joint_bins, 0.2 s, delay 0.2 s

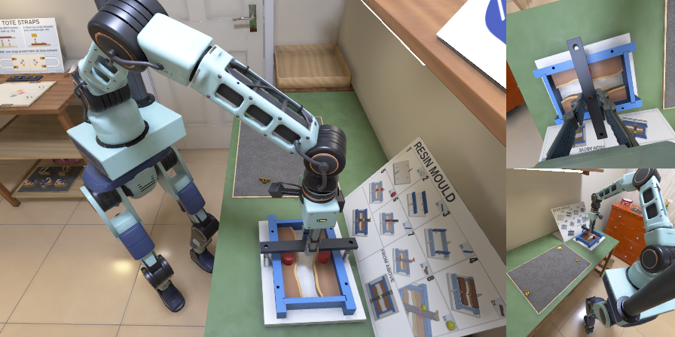R joints 7 53 28 77 -27 56 -17, 620 98 126, 1 -1 -100, -68 73 -1, 25. Torso joints 405. Base. Camera 765 -234 709, -49 52 -70, 76 65 -4

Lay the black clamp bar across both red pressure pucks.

128 130 127 128 128 127 128 28 128 128 128 128
